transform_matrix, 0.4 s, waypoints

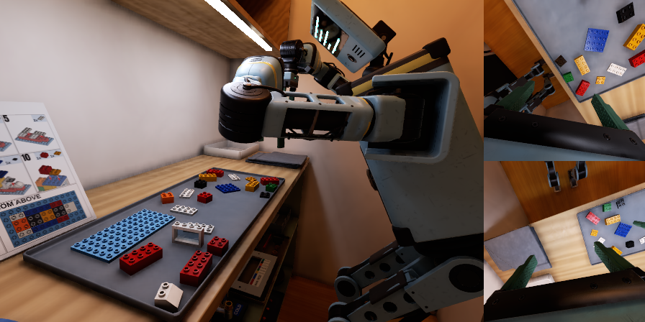R 421 -99 1138, 0 0 -100, 0 100 0, 110. L 384 156 1023, -5 -9 -99, 80 -60 1, 110. Camera 115 890 1125, 43 -87 -22, -89 -46 6
right matrix: -1.000 0.000 -0.001 0.421 0.000 1.000 0.000 -0.099 0.001 0.000 -1.000 1.138; gripper: 0.110
left matrix: 0.602 0.797 -0.049 0.384 0.792 -0.604 -0.087 0.156 -0.099 0.014 -0.995 1.023; gripper: 0.110

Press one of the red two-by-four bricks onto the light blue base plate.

right matrix: -1.000 0.000 0.000 0.421 0.000 1.000 0.001 -0.099 0.000 0.001 -1.000 1.138
left matrix: 0.705 0.710 -0.011 0.383 0.710 -0.705 -0.005 0.144 -0.011 -0.004 -1.000 1.024
